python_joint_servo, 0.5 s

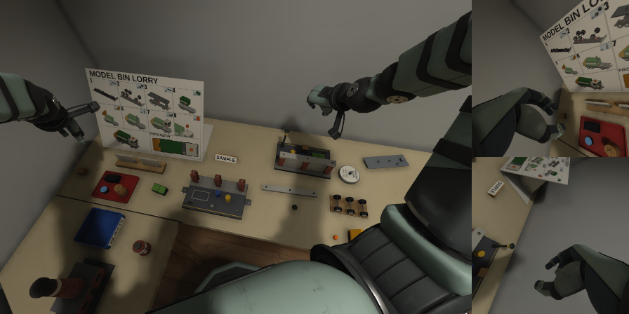R joints 158 22 -27 124 -14 15 -69, 475 -399 1111, 21 -42 -88, 90 43 1, 15, tips 13 20 105, 13 59 105, 5 36 63, -9 34 55. L joints 136 -2 -6 92 9 -15 17, 599 276 1095, -10 1 -100, -91 -42 9, 26, tips 12 -20 104, 20 -59 105, 5 -58 105, -8 -34 55. Torso joints 845. Base. Head -18 57. Camera 121 -22 1564, 51 -17 -84, -31 -95 0
right.servo_j([2.757, 0.377, -0.469, 2.172, -0.236, 0.260, -1.210])
right.gripper.move(0.015)
right.move_thumb(0.013, 0.020, 0.105)
right.move_index(0.013, 0.059, 0.105)
right.move_middle(0.005, 0.036, 0.063)
right.move_ring(-0.009, 0.034, 0.055)
left.servo_j([2.372, -0.029, -0.097, 1.605, 0.162, -0.258, 0.304])
left.gripper.move(0.026)
left.move_thumb(0.012, -0.020, 0.104)
left.move_index(0.020, -0.059, 0.105)
left.move_middle(0.005, -0.058, 0.105)
left.move_ring(-0.008, -0.034, 0.055)
torso.move(0.845)
base.move(0.000, 0.000, 0.000)
head.move(-0.319, 1.003)

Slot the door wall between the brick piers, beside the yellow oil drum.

right.gripper.move(0.014)
right.move_index(0.013, 0.058, 0.105)
left.servo_j([2.269, -0.106, -0.142, 1.548, 0.067, -0.149, 0.023])
left.move_thumb(0.012, -0.020, 0.105)
left.move_middle(0.005, -0.059, 0.105)
left.move_ring(-0.008, -0.033, 0.056)
head.move(-0.318, 1.003)
